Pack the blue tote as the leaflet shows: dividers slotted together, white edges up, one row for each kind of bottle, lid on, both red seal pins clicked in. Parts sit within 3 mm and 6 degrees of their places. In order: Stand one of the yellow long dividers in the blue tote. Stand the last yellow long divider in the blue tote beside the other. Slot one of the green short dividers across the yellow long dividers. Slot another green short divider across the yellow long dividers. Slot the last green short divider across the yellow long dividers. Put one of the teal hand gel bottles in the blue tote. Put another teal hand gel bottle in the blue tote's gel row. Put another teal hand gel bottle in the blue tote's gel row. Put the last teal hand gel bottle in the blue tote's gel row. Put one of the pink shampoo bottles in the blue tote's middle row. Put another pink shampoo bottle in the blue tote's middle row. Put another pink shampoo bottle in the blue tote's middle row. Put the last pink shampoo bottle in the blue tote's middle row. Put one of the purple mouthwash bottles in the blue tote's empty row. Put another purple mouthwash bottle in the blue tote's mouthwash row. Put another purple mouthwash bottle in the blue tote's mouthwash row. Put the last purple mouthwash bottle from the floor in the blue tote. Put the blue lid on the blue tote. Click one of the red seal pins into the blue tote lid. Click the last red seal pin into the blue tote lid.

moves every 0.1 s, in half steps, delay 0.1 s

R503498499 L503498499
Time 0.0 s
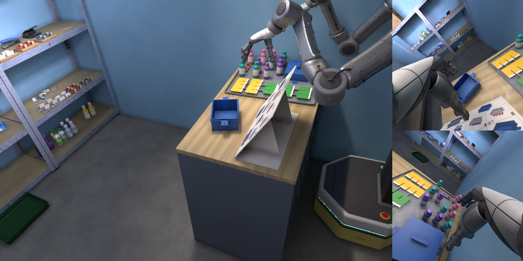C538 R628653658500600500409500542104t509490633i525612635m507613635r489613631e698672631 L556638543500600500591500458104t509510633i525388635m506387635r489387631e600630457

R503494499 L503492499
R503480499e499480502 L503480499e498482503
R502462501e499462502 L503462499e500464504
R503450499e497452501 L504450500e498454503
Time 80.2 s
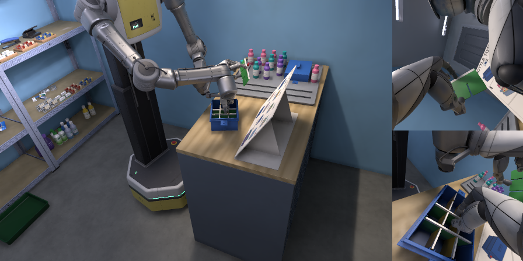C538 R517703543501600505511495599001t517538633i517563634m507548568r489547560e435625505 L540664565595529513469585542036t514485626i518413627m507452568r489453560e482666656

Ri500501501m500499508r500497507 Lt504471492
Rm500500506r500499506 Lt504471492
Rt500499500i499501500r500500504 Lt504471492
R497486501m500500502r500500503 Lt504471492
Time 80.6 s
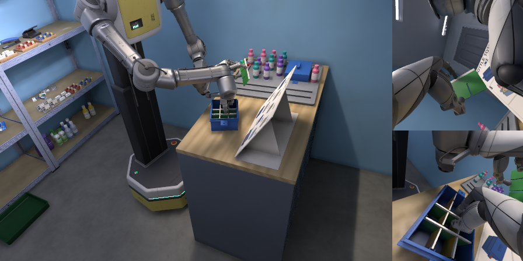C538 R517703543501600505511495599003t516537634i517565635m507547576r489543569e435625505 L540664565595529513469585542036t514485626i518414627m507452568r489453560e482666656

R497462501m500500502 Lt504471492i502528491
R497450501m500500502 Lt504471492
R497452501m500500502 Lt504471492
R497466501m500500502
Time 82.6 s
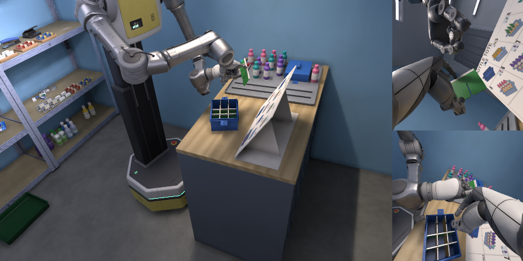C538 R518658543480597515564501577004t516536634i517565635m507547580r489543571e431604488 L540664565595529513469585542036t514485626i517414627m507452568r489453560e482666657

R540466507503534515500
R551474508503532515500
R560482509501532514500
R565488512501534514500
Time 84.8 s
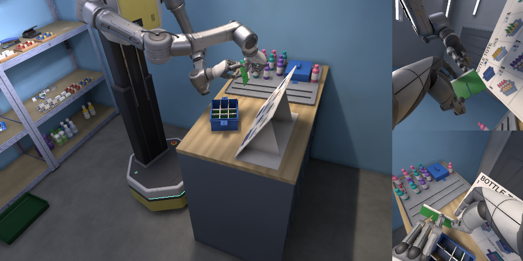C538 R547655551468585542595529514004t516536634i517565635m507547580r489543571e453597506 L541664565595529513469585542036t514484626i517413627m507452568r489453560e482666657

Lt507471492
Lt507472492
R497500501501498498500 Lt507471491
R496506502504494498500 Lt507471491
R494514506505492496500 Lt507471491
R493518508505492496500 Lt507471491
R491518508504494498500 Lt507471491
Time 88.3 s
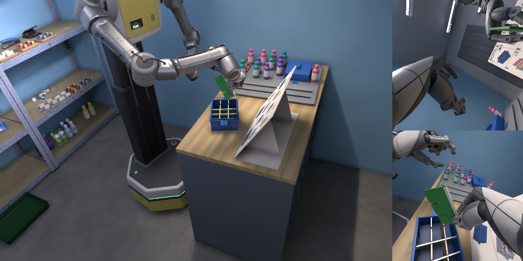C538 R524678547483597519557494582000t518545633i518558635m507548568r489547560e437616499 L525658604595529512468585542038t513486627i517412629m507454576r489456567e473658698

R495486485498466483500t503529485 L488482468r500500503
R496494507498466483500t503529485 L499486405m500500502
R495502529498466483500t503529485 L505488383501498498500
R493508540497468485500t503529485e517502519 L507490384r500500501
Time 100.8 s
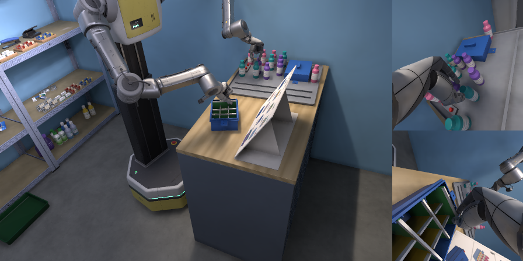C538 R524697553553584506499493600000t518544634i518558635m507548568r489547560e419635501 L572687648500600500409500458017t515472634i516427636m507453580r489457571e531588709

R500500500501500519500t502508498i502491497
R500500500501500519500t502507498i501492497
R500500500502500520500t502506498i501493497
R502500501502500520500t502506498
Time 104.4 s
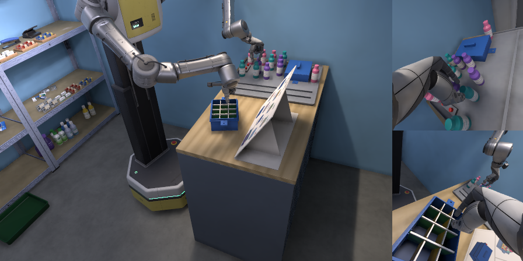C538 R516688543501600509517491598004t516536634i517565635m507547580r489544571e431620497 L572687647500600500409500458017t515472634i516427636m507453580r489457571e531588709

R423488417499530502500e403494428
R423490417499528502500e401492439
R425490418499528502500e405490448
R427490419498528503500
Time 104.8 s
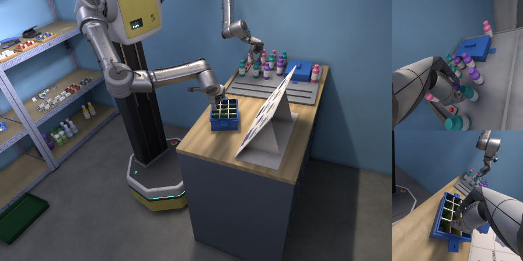C538 R500686525502600507538492592003t516536634i517565635m507547580r489544571e409618482 L572687648500600500409500458017t515472634i516427636m507453580r489457571e531588709

R425492418498528503500
R425490418497528501500
R425490418497528501500
R425490418498528503500
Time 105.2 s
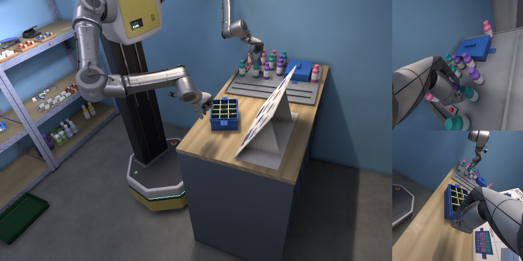C538 R485684507502600505557495582003t516536634i517565635m507547580r489544571e387614475 L572687648500600500409500458017t515472634i516427636m507453580r489457571e531588709

R427490419498528503500e416468482
R427490419496528502500e418464485
R427490419497528501500t500498500i500502500e420466491
R426490420499526502500t499495500i499505500
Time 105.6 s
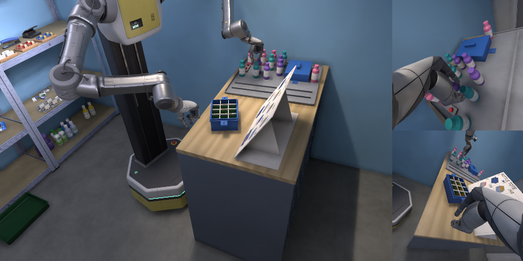C538 R469682490502600502573497568004t516536634i517565635m507547580r489544571e368607472 L572687647500600500409500458017t515472634i516427636m507453580r489457571e531588709

R426490420496526502500t499492500i499508500
R433488424496526502500t498490500i499510500
R441490434497522501500t498489500i499511500
R454492448497518501500t498489500i500511500
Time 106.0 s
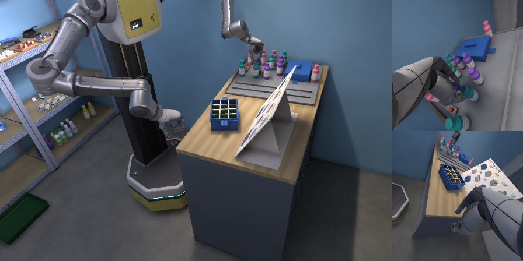C538 R455680473501600500585499553020t514526634i516576635m507547580r489544571e354600472 L571687647500600500409500458017t515472634i516427636m507453580r489457571e531588709

R464494463499514502500
R478496478499508502500
R492496491
hold
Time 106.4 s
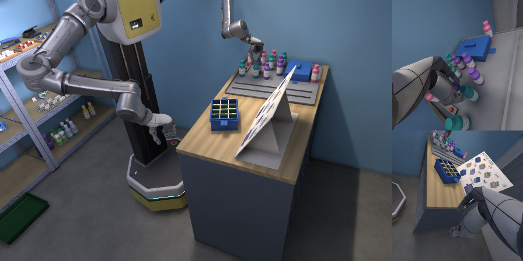C538 R450679468500600500588500548031t513518634i516583635m507547580r489544571e350597473 L571687647500600500409500458017t515472634i516427636m507453580r489457571e531588709

hold
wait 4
R498500503
hold
hold
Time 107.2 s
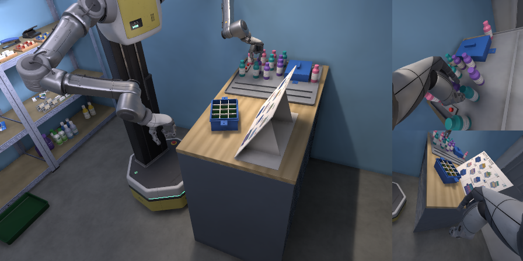C538 R450679468500600500588500548031t513518634i516583635m507547580r489544571e350597473 L572687647500600500409500458017t515472634i516427636m507453580r489457571e531588709

L499500502
L500512500
L500524500
L499528502
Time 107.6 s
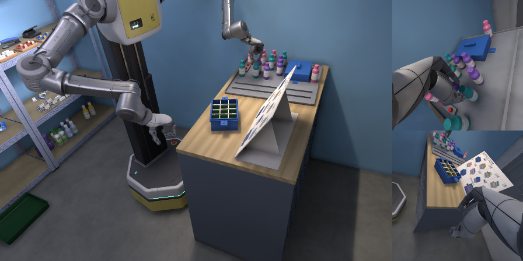C538 R450679468500600500588500548031t513518634i516583635m507547580r489544571e350597473 L572689647500600500409500458017t515472634i516427636m507453580r489457571e531590709

L499526502t501496500i500503500
L499516502t501493500i500506500
L497506501i500506500
L497500501t501495500i501507500
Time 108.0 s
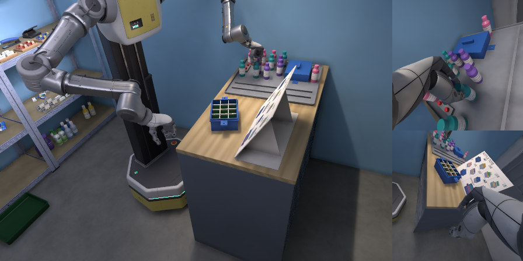C538 R450679468500600500588500548031t513518634i516583635m507547580r489544571e350597473 L572693647500600500409500458010t515468635i516431636m507453580r489457571e530593708

Lt500495498i501506498
Lt501486496i502515495m500500498r500500498
Lt502476491i504523490m500500496r500500497
Lt503473490i505525490r500500497
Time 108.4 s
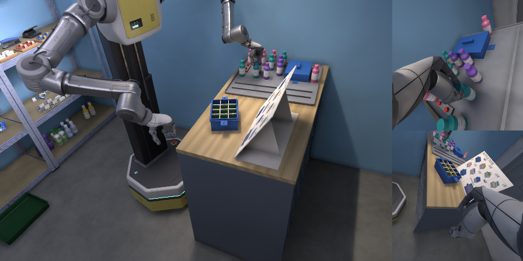C538 R450679468500600500588500548031t513518634i516583635m507547580r489544571e350597473 L572694647500600500409500458008t516467634i517434635m507453578r489457569e530594708

L497494501498502499500t503474490m500500497r500500497
L496474495498508499500t502474491m500500497r500500497
L493452484500516500500t503475491i498525489m500500497r500500497
L483444453500524500500t503475491m500500497r500499497e512472491
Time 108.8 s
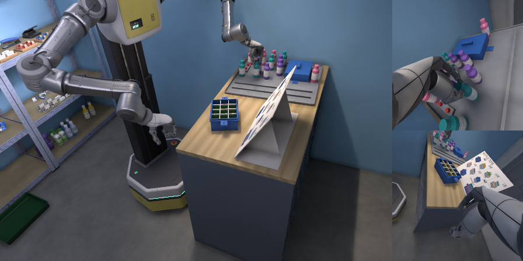C538 R450679468500600500588500548031t513518634i516583635m507547580r489544571e350597473 L571689646500600500407500463006t516465634i526434636m507453574r489457566e530590709

L472448424500530500500t504475491i495525489m500500497r500499497
L467462405500532500500
L465476397499530502500i496526489m500500497r500499497
L463484396499528502500t506475490i504525490m500500497
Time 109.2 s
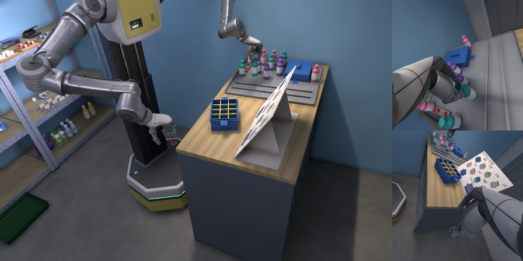C538 R450679468500600500588500548031t513518634i516583635m507547580r489544571e350597473 L565681627500600500401500485007t516466634i518433636m507453571r489455562e534592703

L462484397500528500500e526538443
L462482397500530500500t506475491i499526489m500499498r500498499e527532437
R497498501 L462482397500530500500t506476491i495527488m500498499e523534435
L459484398497528501500t507476491i494527487e520536429
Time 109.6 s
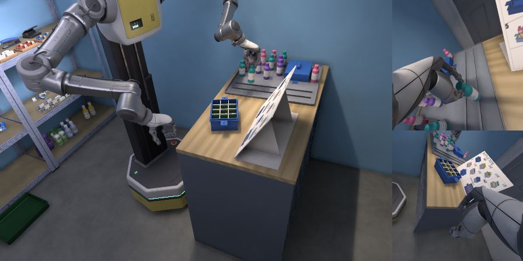C538 R450679468500600500588500548031t513518634i516583635m507547580r489544571e350597473 L557677604500600501400500507006t516465634i527434636m507452568r489453560e539600691

L459484398497528501500t508476491e520530429
L458484400500528500500t509475491i501526489e519528423
L458482400500528500500t508475490i503524490e515528421
L457484399497530501500t509475491e514522420
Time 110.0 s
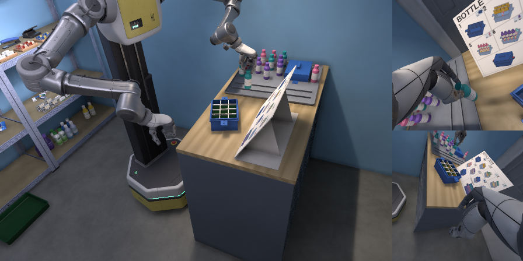C538 R450679468500600500588500548031t513518634i516583635m507547580r489544571e350597473 L549674582500600501404500527008t516465634i519433636m507451568r489453560e543606675

L456484401497530501500t509475491i502525490e512516419
L455482402500528500500t509475491i505525491e509514415
L455482402500528500500t509475491e506510413
L453482401497530501500t509476491i500527489e502506411
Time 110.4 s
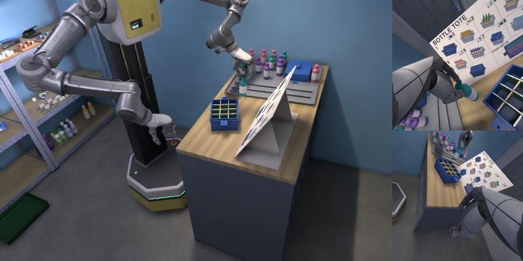C538 R450679468500600500588500548031t513518634i516583635m507547580r489544571e349597473 L539671560500600501412500548007t516465634i523433636m507451568r489453560e545609656

L453484401497530501500t509476491i499528488e500502412
L454484404497528501500t510476491i498528487e496502415
L454484407498528499500t510476491e491500414
L458492416500528500500t510475490i504524490e490500425
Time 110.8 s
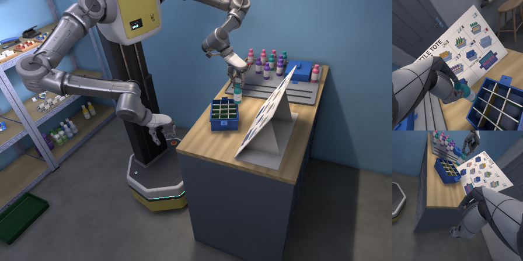C538 R450679468500600500588500548031t513518634i516583635m507547580r489544571e349597473 L529668538500600500424500566007t516465634i516433636m507451568r489453560e544609638

L466502430499524502500t510475490i504524490e489500438
L478514455497520501500t510475491
L488518477497516501500t510476491
L494514494497508501500t510476491
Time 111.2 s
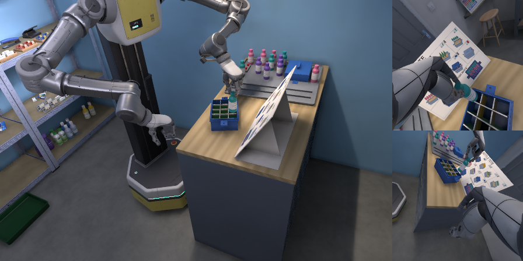C538 R450679467500600500588500548031t513518634i516583635m507547580r489544571e349597473 L523671527500600501436500577007t516465634i516432636m507451568r489453560e542610628

L499504502t510476491i505526490
Lt510476491
Lt510476491
Lt510477491i502527489
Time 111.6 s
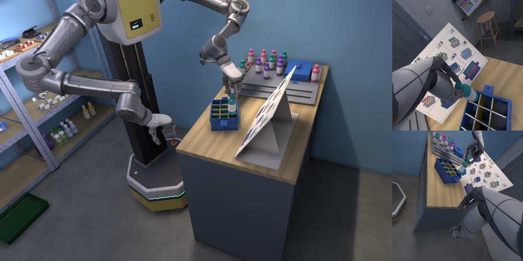C538 R450679468500600500588500548031t513518634i516583635m507547580r489544571e349597473 L523672526500600500436500577007t516464634i520432636m507451568r489453560e542611629

Lt510477491
L501498505t510476491
Lt510476491i504525490
L501498505t510476491
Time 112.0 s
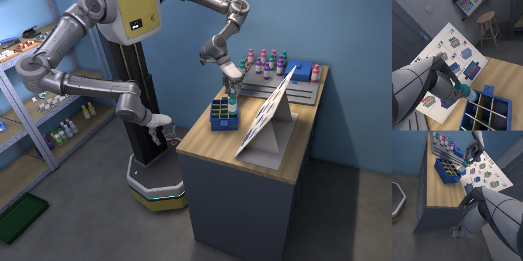C538 R450679468500600500588500548031t513518634i516583635m507547580r489544571e349597473 L523672526500600500436500577007t516465634i516432636m507451568r489453560e542611629

Lt510476491
Lt510476491
Lt510476491i505526490
L500500504498500499500t510476491
L497506505497500498500t510476491
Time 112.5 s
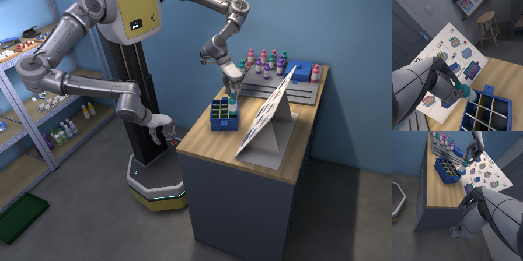C538 R450679467500600500588500548031t513518634i516583635m507547580r489544571e349597473 L524672527500600500436500577007t516465634i517432636m507451568r489453560e542611629

L497512505494500499500t510477491i503527489
L499516506492500498500t510477491
L499518506t510477492i500528488
L500522504t511477492i497529487
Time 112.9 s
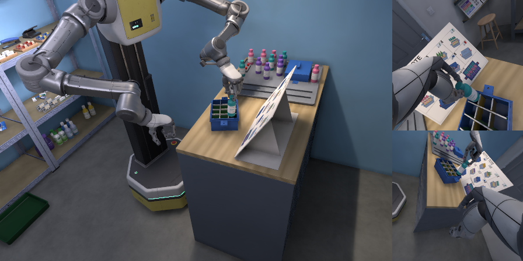C538 R450679468500600500588500548031t513518634i516583635m507547580r489544571e349597473 L523675527502600495436504577006t516464633i526433636m507451568r489453560e541615631

L499530502t511476491
L499540502t512476491i498528488e489518498
L497558505t512476491i503525490e485526498
L497570505t502477491i504527489e480536498
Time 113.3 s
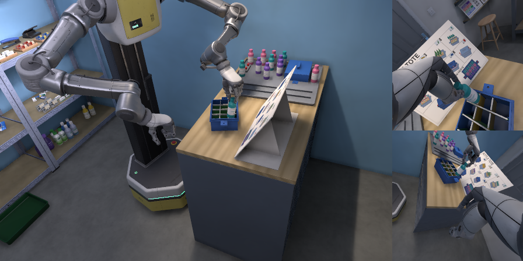C538 R450679468500600500588500548031t513518634i516583635m507547580r489544571e350597473 L524679527502600495436506577007t516464633i520432636m507451568r489453560e540617632

L492586502t502478492e475546499
L488588500t501481493e475546499
R501504494 L499496495500500500500t500489498i498534490e501496498 B500500500
Lt498499501i496510496m500501501r500501501e514474499
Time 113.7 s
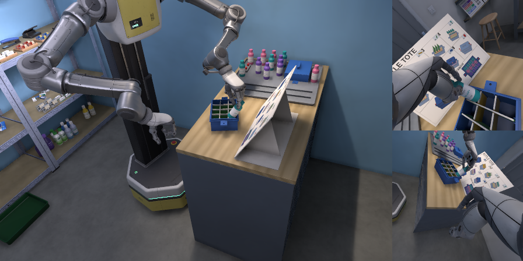C538 R450680468500600500588500548031t513518634i516583635m507547580r489544571e350598473 L524691528501600496436504577000t519450628i524442633m507451568r489453560e538620632

L503462502t499496500i498511495
R496492511 Lt499493498i501513494
Lt500491497i502514494
Lt500490496i502516493
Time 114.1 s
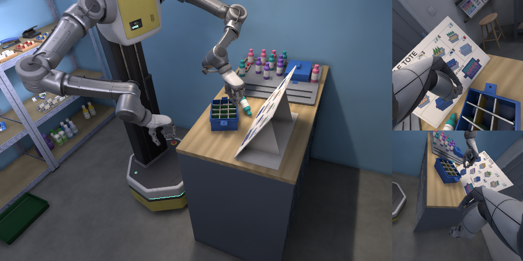C538 R450679468500600500588500548031t513518634i516583635m507547580r489544571e349597473 L526682527504600494436507576000t518452630i518442633m507452569r489454561e539618632

Lt498512504i499495502m500501511r500503510
Lt498509504i499497502m500501512
L498494503t498507504i499499502
L493482508t500500501i500502501
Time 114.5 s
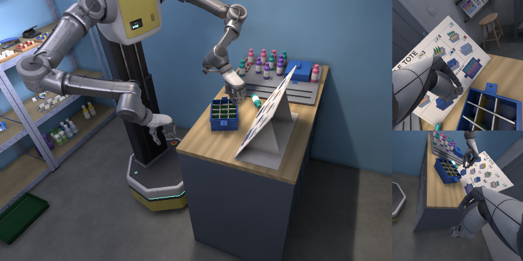C538 R450679468500600500588500548031t513518634i516583635m507547580r489544571e350597473 L526683526503600494436507576000t517460634i517439635m507453579r489457570e539618632

L492468509502502501500t501497500i501505500
L492462507501502503500t501496500i501505500
L492462507t501496500
L492464507502500501500t500496500i500503499
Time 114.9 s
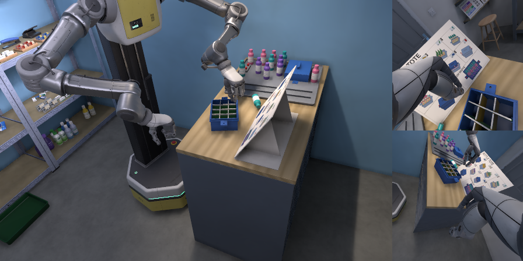C538 R450679468500600500588500548031t513518634i516583635m507547580r489544571e350597473 L525676527502600494436506577000t517458634i518443636m507453580r489457571e541615633

L493470505t500494498i501508497m500500499
Lt501495498i501505498m500500497r500499497
L498496503t501497499i500500501r500499498
Li500499500m500500499r500500499
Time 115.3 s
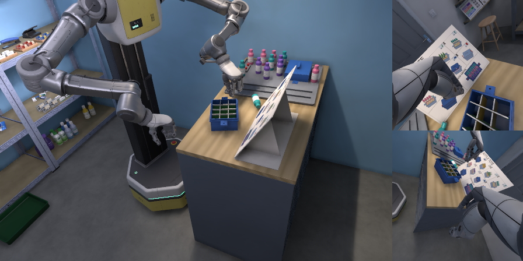C538 R450679468500600500588500548031t513518634i516583635m507547580r489544571e350597473 L524672528502600495436505577000t517459635i519447635m507453579r489456570e542613632

Lt501494499i500501500
L501498505t501494498i501505498m500500499r500500499
L510500515499492502500m500500497r500499497
L520506530499484502500i501505499e502502517
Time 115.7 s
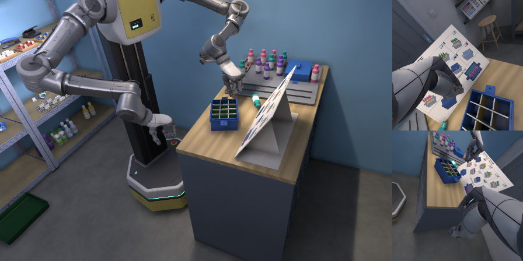C538 R450679468500600500588500548031t513518634i516583635m507547580r489544571e350597473 L524672528502600495436505577000t517456634i518444636m507453578r489456569e542613633

L534522549502474501500t499504500i499496501m500500499r500501500e501510531
L547538564502468501500t497517500i498483501m500500503r500501503e497520542
L551548571502468501500t496524500i498475501m500500505r500501504e493524549
L553550572502468501500i499478499r500500503e491524548
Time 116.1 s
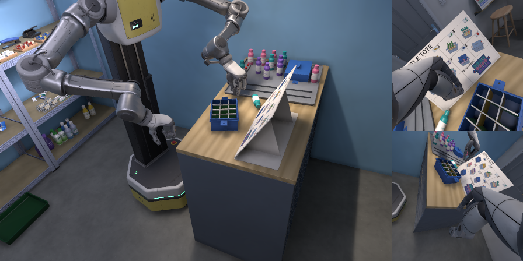C538 R450679468500600500588500548031t513518634i516583635m507547580r489544571e350597473 L532678539501600496422503562005t516465634i517435637m507453577r489457569e541616642

L551552571502468501500r500500502e490524545
L551554571502468501500e490522542
R499498502 L551554571502468501500e488520541
L550554570502468501500e487520539
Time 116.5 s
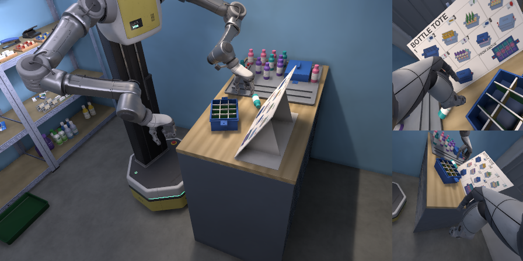C538 R450679468500600500588500548031t513518634i516583635m507547580r489544571e350597473 L543689554501600498409501542029t513481634i517418635m507453580r489457571e539621653

L550554573502468501500i500501500e487518534
L550552570502470501500t500499500e488516532
L547548564501472498500e488516525
L540544555501474498500e488516516
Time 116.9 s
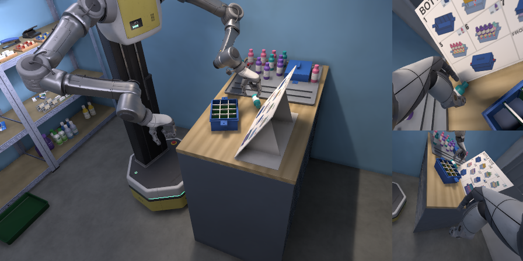C538 R450679468500600500588500548031t513518634i516583635m507547580r489544571e350597473 L554701569500600499402500520029t513480634i517418635m507453580r489457571e537625661

L529540542502478501500
L518536529502482501500
L511536518501484498500
L506530510501488498500
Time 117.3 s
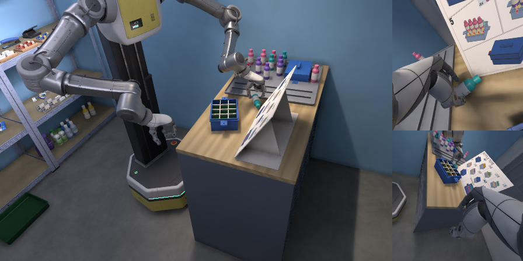C538 R450679468500600500588500548031t513518634i516583635m507547580r489544571e350597473 L560710577499600500400499504028t514480634i517418635m507453580r489457571e534629662

L500516504
hold
hold
Lt500498500i499502500
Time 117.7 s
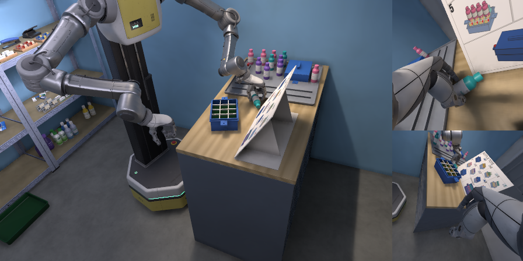C538 R450679468500600500588500548031t513518634i516583635m507547580r489544571e350597473 L561713577500600500400500501028t514480634i517419635m507453580r489457571e533630661

Lt501495500i500505500
Li500505500
Lt501496500i500505500
Lt501496500i500505500
Li500505500
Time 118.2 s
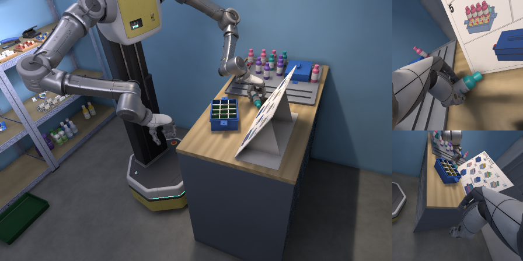C538 R450679468500600500588500548031t513518634i516583635m507547580r489544571e350597473 L561713577500600500400500501021t514475634i516424636m507453580r489457571e533630661

Lt500499500i500502500
Lt501489498i502512497m500500498r500500498
Lt502478494i503522493m500500496r500500497
Lt503472491i504528490r500500497
L499494502500502500500t503472491m500500497r500500497
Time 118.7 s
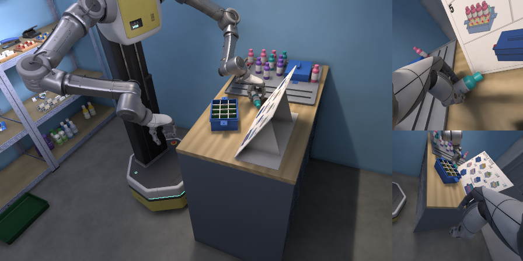C538 R450679468500600500588500548031t513518634i516583635m507547580r489544571e350597473 L561713577500600500400500501018t515473634i517426635m507453578r489457569e533630661

L499476502500510500500t503472491i504528491m500500497r500500497
L499452502500518500500t502472491i504528490m500500497r500500497e522464517
L499430502500528500500t502472491m500500497r500500497e530448529
L501414503499534502500t503472491m500500497r500499497e531438534
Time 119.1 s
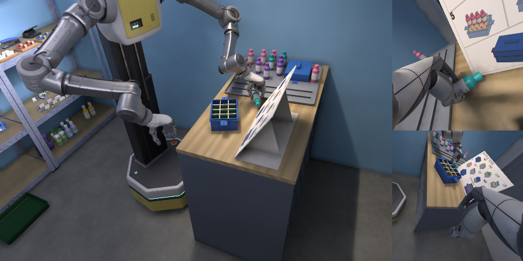C538 R450679468500600500588500548031t513518634i516583635m507547580r489544571e350597473 L561706577500600501401500510017t515473634i516426635m507453574r489457566e537623665

L501408503499536502500t503472491m500500497r500499497e532428537
L499406502500538500500t502472491m500500497r500499497
L499406502500538500500t502472491m500500497r500499498
L500406500499538502500t502472491m500499498
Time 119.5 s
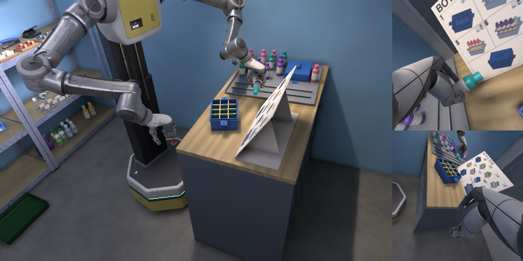C538 R450679468500600500588500548031t513518634i516583635m507547580r489544571e350597473 L561687577501600501407500537017t515473634i516427635m507453570r489455562e542608673

L500406500499540502500t502472491m500499498r500498499e520418530
L499406502499540502500t502472491e517412531
L497408510499538502500t502472491
L496412519499538502500t502472491
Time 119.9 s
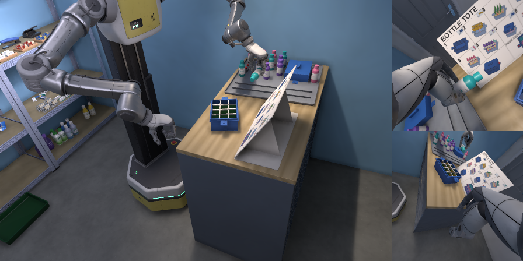C538 R450679468500600500588500548031t513518634i516583635m507547580r489544571e350597473 L561668577500600500422500562018t515473634i516427635m507452568r489453560e545591681

L494418534499538502500t502472491
L494424547500538500500t502472491
L490430557500538500500t502472491
L487438562501538503500t502472491
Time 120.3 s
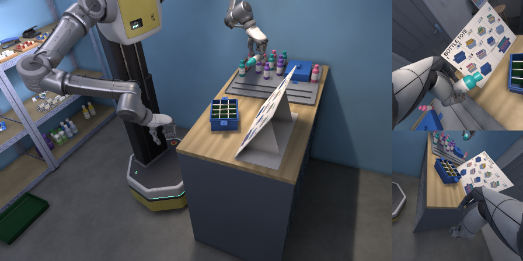C538 R450679468500600500588500548031t513518634i516583635m507547580r489544571e350597473 L560651585501600500442500581018t515473634i516427635m507452568r489453560e542573694

L488448558501538503500t502472491
L487460548499538502500t502472491
L484476537499538502500t502472491
L481492526501538503500t501472491
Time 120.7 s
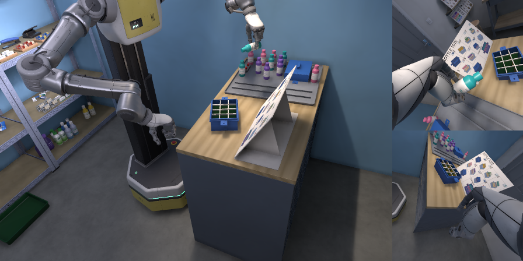C538 R450679468500600500588500548031t513518634i516583635m507547580r489544571e350597473 L557642596500600500467500595018t515473634i516427635m507452568r489453560e535559703

L480508514502538501500t501472491
L480524502500540500500t501472491
L475542491500538500500t501472491
L473554482500538500500t501472491e530522455
